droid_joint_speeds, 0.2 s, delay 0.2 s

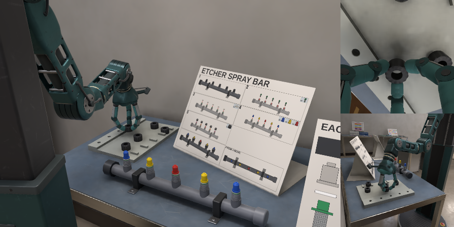R joints 11 16 85 13 -64 160, 536 -65 48, 0 0 -100, -99 -13 0, 26, tips 0 -21 152, 18 10 152, -19 11 152. Torso joints 744. Base. Camera -610 -416 556, 92 15 -37, 14 -99 -6

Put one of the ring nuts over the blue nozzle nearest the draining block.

[0.40, -0.50, 0.99, 0.38, -0.69, -0.50, 0.93, 0.000, 0.000, 0.000, 0.000, 0.000, 0.000, 0.000, 0.000, 0.000, 0.000, 0.000, 0.000, 0.00]
